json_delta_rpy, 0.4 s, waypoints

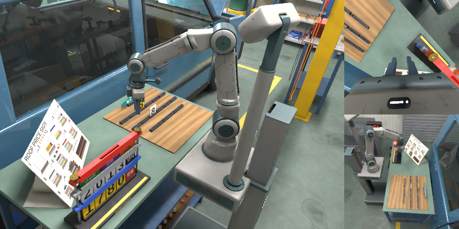R 418 166 1150, -2 -1 -100, -72 70 0, 28. Base. Camera -256 1067 1905, 40 -72 -56, -84 -53 9

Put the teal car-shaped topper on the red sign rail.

{"arm": {"position": {"x": 94.4, "y": -114.1, "z": -40.3}, "rotation": {"roll": -2.3, "pitch": 1.8, "yaw": 13.4}}}
